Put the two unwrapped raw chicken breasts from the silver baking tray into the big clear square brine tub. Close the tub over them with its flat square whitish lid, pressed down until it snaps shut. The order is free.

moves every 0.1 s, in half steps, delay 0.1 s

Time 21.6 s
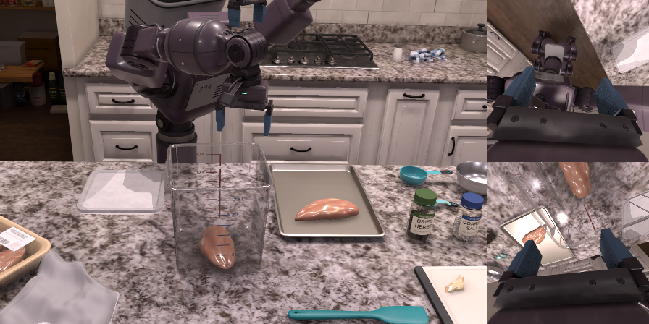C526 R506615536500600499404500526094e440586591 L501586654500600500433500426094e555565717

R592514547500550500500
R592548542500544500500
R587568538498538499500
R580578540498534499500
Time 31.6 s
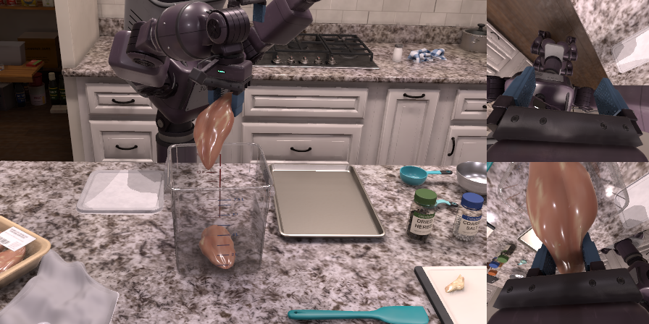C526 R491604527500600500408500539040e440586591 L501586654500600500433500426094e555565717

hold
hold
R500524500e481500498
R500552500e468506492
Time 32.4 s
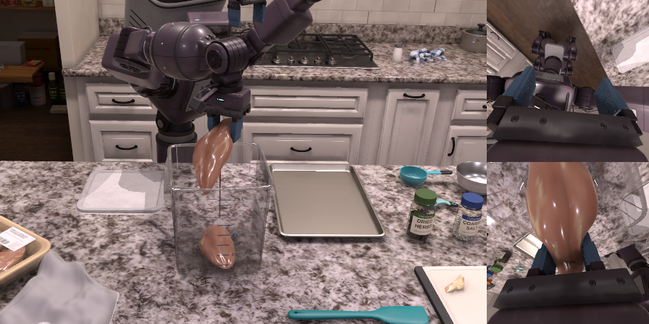C526 R491624526500600500408500539040e430591588 L501586654500600500433500426094e555565716

R499582502
R499582502
R500578500498498499505
R500576500500498500515
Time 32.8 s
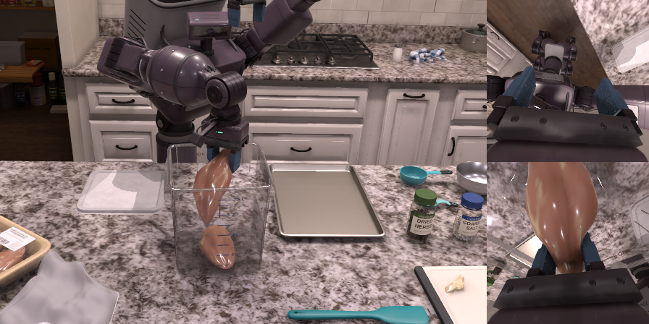C526 R490642526500600500408500538040e426596585 L501586654500600500433500426094e555565716

R500572500500500500500e498516493
R498566499
R499554502
R499546502
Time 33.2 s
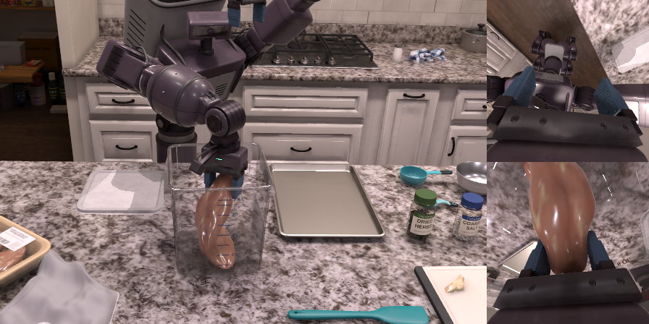C526 R490657526500600500408500538056e426600583 L501586654500600500433500426094e555565717

R500538500
R500532500
R500518500
R500506500500500500538
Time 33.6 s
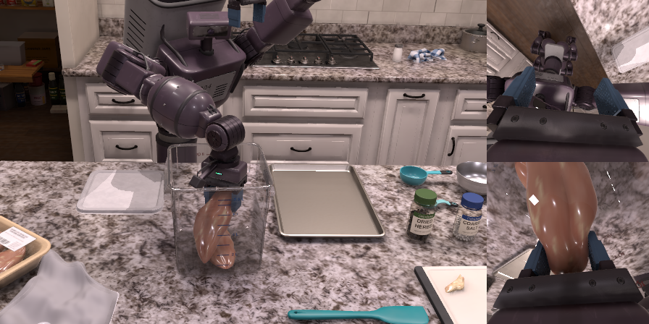C526 R491663526500600500408500538056e426602582 L501586654500600500433500426094e555565716

hold
hold
hold
hold
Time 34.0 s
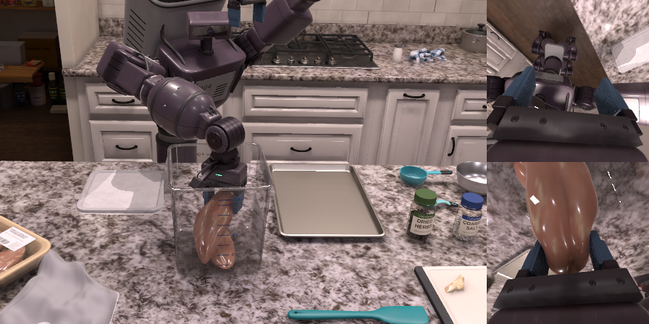C526 R491664526500600500408500538076e426603582 L501586654500600500433500426094e555565717

hold
hold
hold
hold
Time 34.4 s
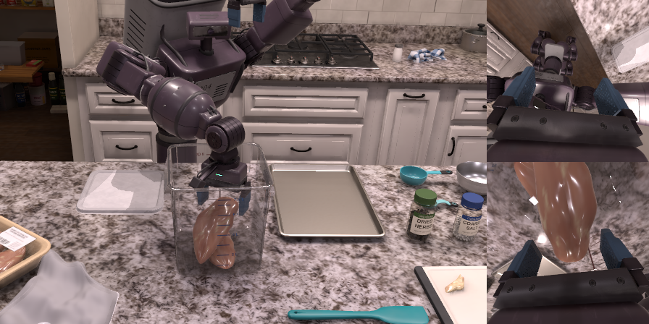C526 R491664526500600500408500538094e426603582 L501586654500600500433500426094e555565717

hold
R500470500
R500436500
R500410500
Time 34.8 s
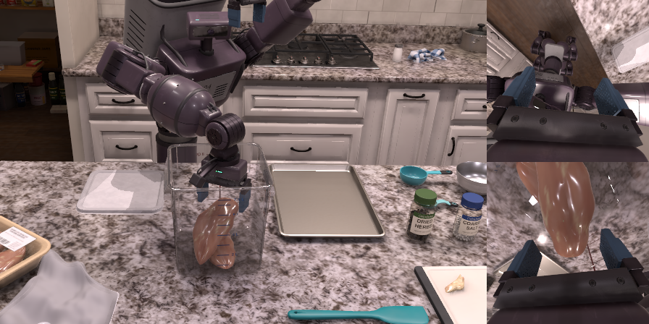C526 R491657526500600500408500538094e425601583 L501586654500600500433500426094e555565716

R500398500
R501394498e513464516
R499396504500500500460
R487402526500496500460
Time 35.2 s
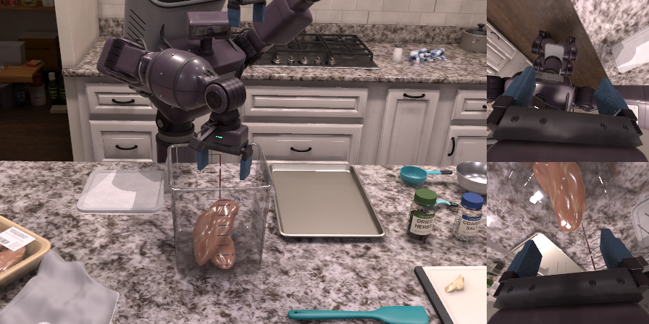C526 R490637526500600500408500538094e427595585 L501586654500600500433500426094e555565716

R470414548500492500460
R452436574500488500500e415484514
R441456594502486501500e392504514
R438464601502486501466e396522509
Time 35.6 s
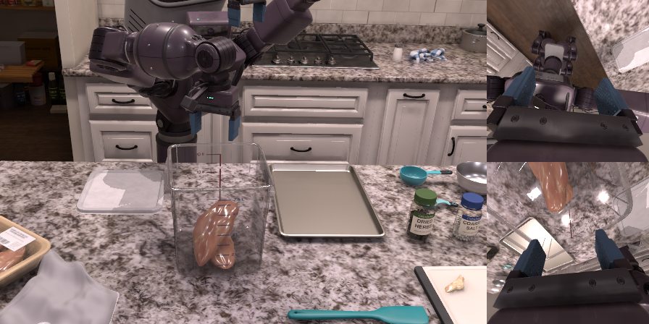C526 R481620541500600499405501530065e410590589 L501586654500600500433500426094e555565717

R438466601502484501500e404530511
R434474603502484501500e413538510
R434490603503484500500e413548513
R438532589502484501500
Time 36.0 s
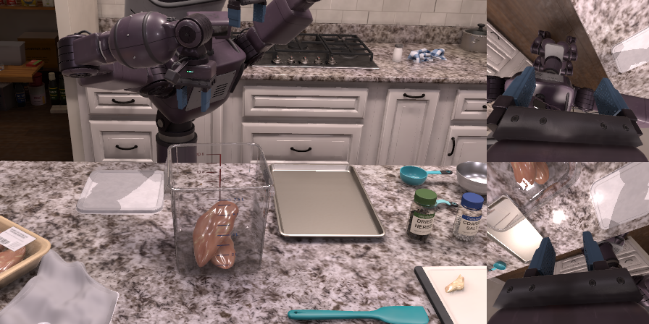C526 R467614564501600499402501519046e390598592 L501586654500600500433500426094e555565717

R446572572502484501500
R458602551503486500500
R464616536503488500500
R468620531502490501500
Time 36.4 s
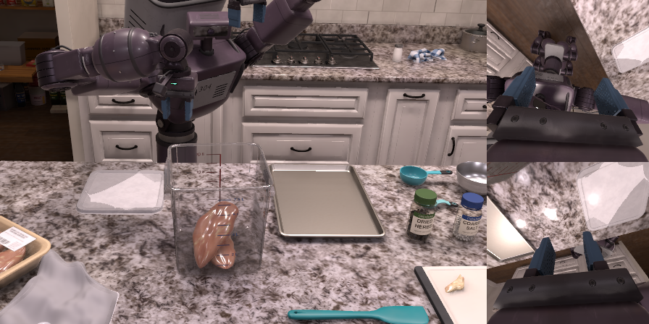C526 R457634575500600499400500509046e375609596 L501586654500600500433500426094e555565716

R472620529502490501500
R472620529501490498500
R471618528501490498500e461530523
R472612526500490500500e470526519
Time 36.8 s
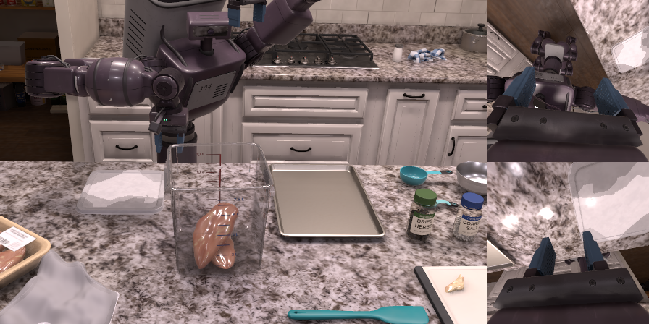C526 R452657580500600499400500502046e368614600 L501586654500600500433500426094e555565716

R476602524500490500500
R480582520501492498500
R484556513501494498500
R491528508
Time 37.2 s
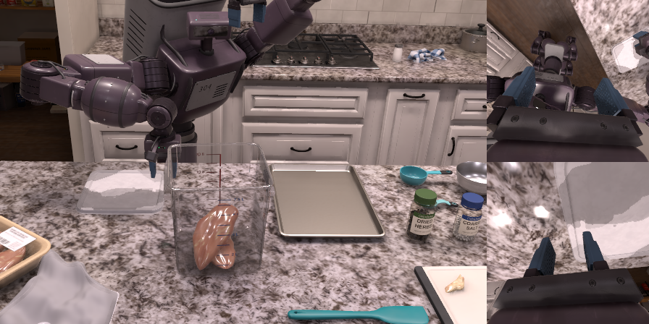C526 R446679585500600500400500495046e362618604 L501586654500600500433500426094e555565716

hold
hold
hold
R500516500
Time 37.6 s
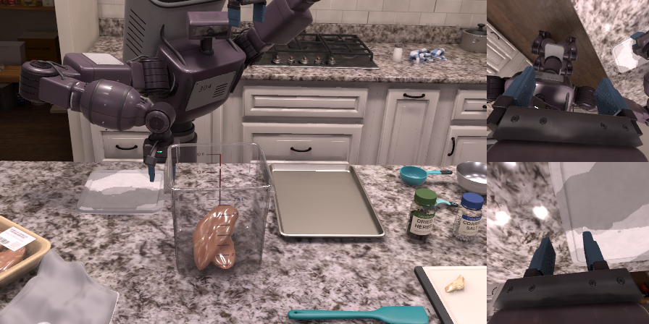C526 R446680585500600500400500495046e362618604 L501586654500600500433500426094e555565716

R500532500
R500536500
R498530499
R500524500
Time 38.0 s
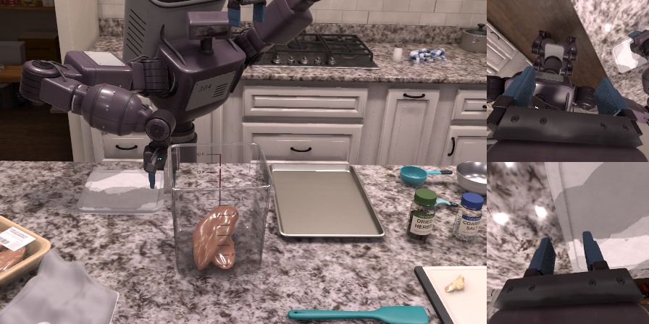C526 R446687585500600500400500495046e364617603 L501586654500600500433500426094e555565716

R500518500
hold
R497508500502502501500
hold
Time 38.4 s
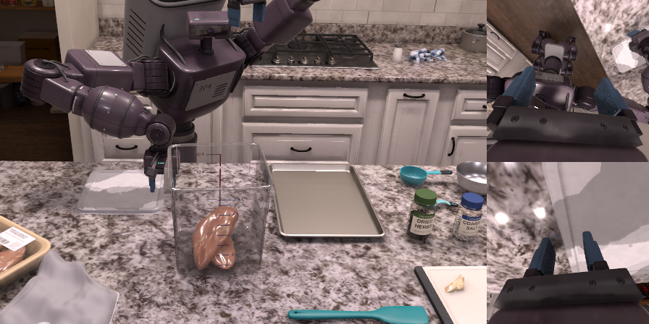C526 R446688585500600500400500495045e365617602 L501586654500600500433500426094e555565717

hold
R499504502501500498492
R500500500
hold
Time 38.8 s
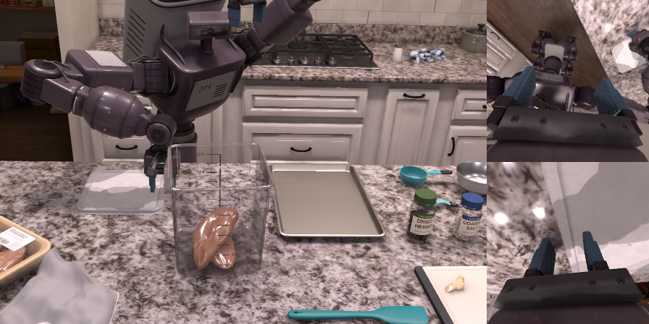C526 R446688585499600500400499495046e365617602 L501586654500600500433500426094e555565716

hold
R497500500500500500500
R500502500500500500492
hold
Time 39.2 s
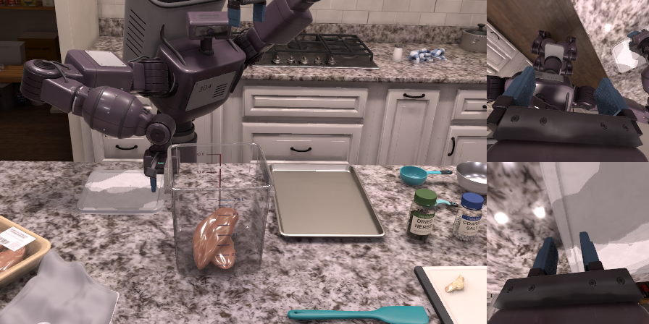C526 R446688585500600500400500495030e365617602 L501586654500600500433500426094e555565717

R500500500500500500492
hold
R500502500500500500492
hold
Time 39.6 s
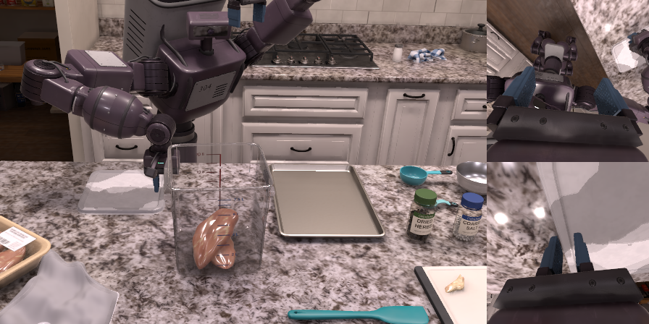C526 R446688585499600500400499495016e365617602 L501586654500600500433500426094e555565717

R500500500500500500493
hold
R500498500500500500493
R500480500
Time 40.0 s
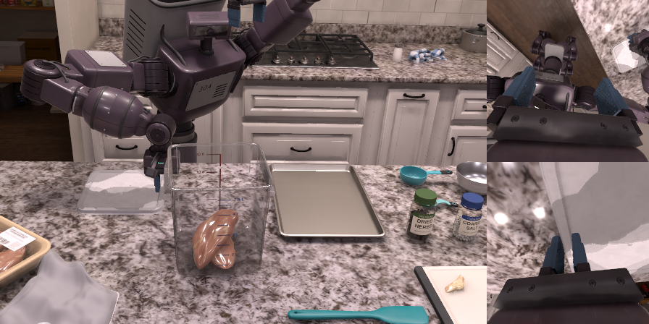C526 R446688585499600500400499495016e365617602 L501586654500600500433500426094e555565716

R500460500e488510509
R500450500e488512509
R500448500
R501454498
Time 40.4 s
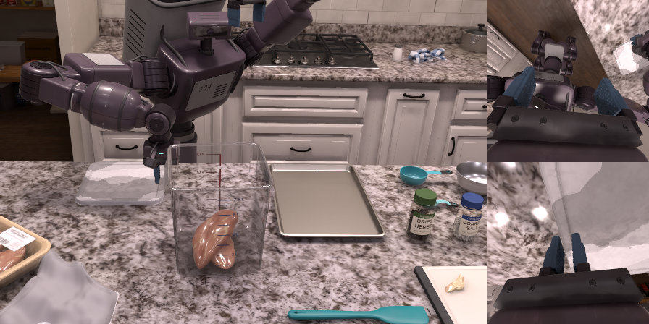C526 R446678586500600500400500495016e362619604 L501586654500600500433500426094e555565716

R501464498
R500480500
R500494500
hold
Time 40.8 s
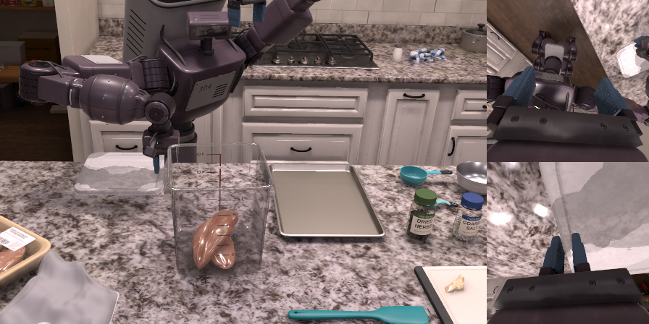C526 R446673585500600500400500495016e362619605 L501586654500600500433500426094e555565716

hold
R502478497500490500500
R507452495500478500500
R508434493499470502500
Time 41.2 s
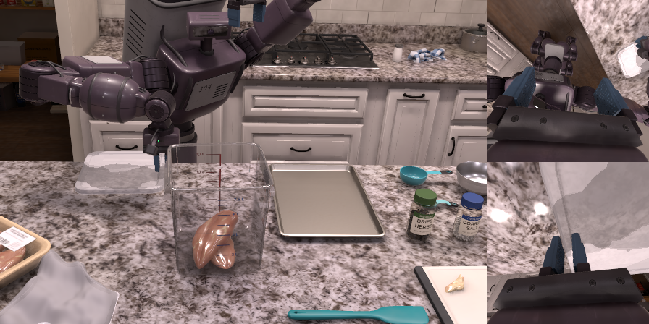C526 R446668585500600500401500488016e362618604 L501586654500600500433500426094e555565716

R509424492500466503500
R510420490502464501500
R510420490500464500500e517496485
R510420490500464500500
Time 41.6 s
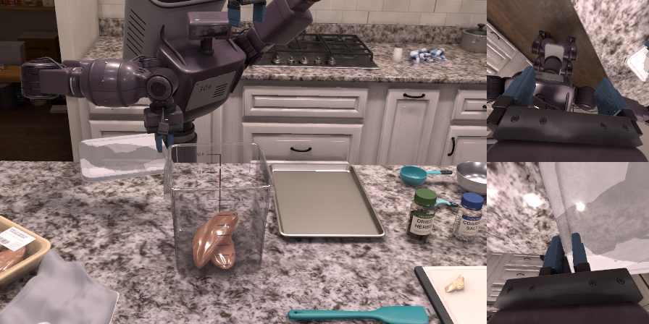C526 R448651583500600500408500462016e365617602 L501586654500600500433500426094e555565717

R510418490500462500500
R510420490500462503500
R511420489499464502500
R513426487500464500500
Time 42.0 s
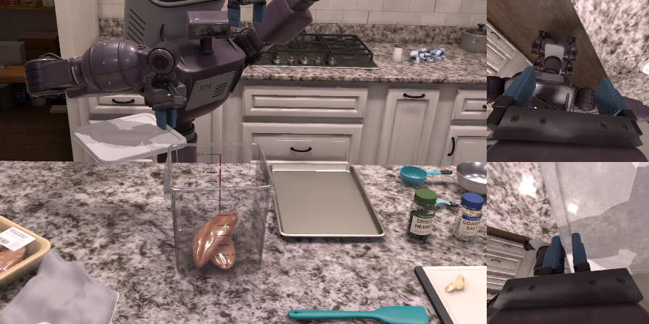C526 R451633581500600500422500437016e370612599 L501586654500600500433500426094e555565717

R516434482500464500500
R525448474499464502500
R534466466499464502500
R543482455500464500500
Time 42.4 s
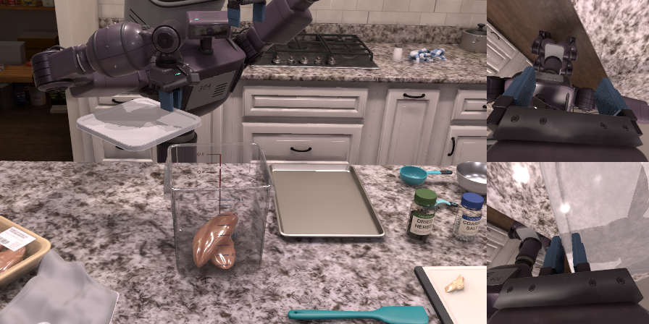C526 R456622576499600500443500418016e378606595 L501586654500600500433500426094e555565717

R546492448500464500500
R548498446500464500500
R549500447497464500500
R551500446497464500500
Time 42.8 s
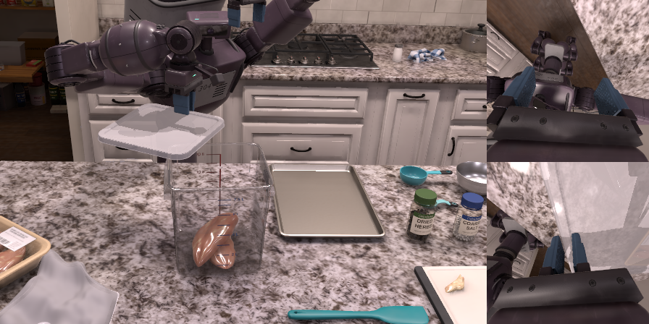C526 R466621564499600501468500405016e389601591 L501586654500600500433500426094e555565717

R551498446498464499500
R548500446500464500500
R548500446500464500500e560482489
R549504447498464499500e559484490
